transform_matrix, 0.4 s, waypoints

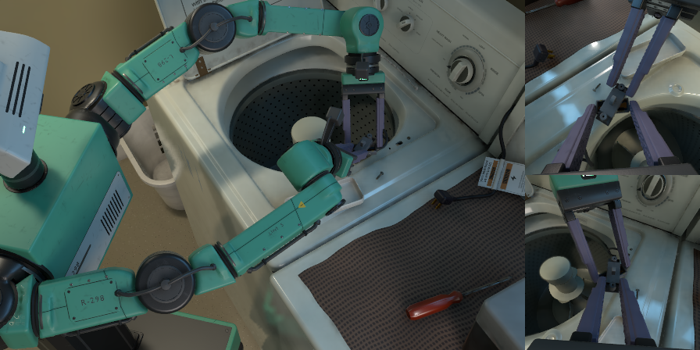R 521 317 57, 28 71 -64, 93 -37 0, 20. L 531 357 43, 14 -59 -80, -97 -23 0, 51. Camera 614 -422 979, -22 56 -80, 96 25 -9
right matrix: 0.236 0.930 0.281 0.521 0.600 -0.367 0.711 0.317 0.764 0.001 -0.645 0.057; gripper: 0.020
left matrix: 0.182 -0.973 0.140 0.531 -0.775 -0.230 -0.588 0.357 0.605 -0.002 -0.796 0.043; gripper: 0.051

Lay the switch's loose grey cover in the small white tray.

right matrix: 0.231 0.931 0.284 0.521 0.600 -0.366 0.711 0.317 0.766 0.006 -0.643 0.058; gripper: 0.009
left matrix: 0.182 -0.973 0.140 0.531 -0.775 -0.229 -0.589 0.357 0.605 -0.001 -0.796 0.043; gripper: 0.046
